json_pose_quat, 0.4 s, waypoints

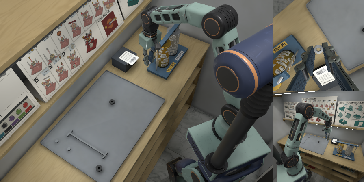R 521 167 244, -1 0 -100, -30 95 0, 21. Base. Camera -323 571 1252, 55 -22 -81, -37 -93 0
{"arm": {"position": [0.521, 0.167, 0.244], "rotation": [0.004, 0.153, -0.988, -0.001], "gripper": 0.021}, "base": [0.000, 0.000, 0.000]}

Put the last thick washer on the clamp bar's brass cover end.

{"arm": {"position": [0.585, 0.104, 0.272], "rotation": [0.001, 0.079, -0.997, -0.001], "gripper": 0.013}}
